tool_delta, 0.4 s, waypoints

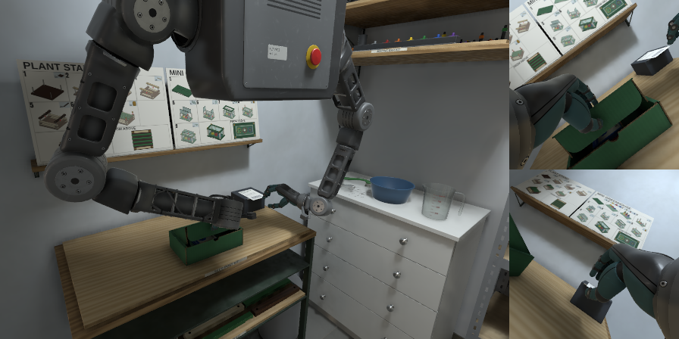R 67 454 1077, -68 58 45, -48 -82 32, 26, tips 15 26 124, 21 67 125, 4 68 125, -12 68 122. L -134 441 854, -23 86 45, 39 51 -77, 28, tips 15 -26 124, 21 -70 125, 4 -69 125, -13 -64 121. Base. Camera 1446, 1 29 96, 100 -2 0

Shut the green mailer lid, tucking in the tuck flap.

R479500510489480525499t500500500i500499500m500499500 L499498502500500500484t500495499i500503500m500501500r500501500 B500500500
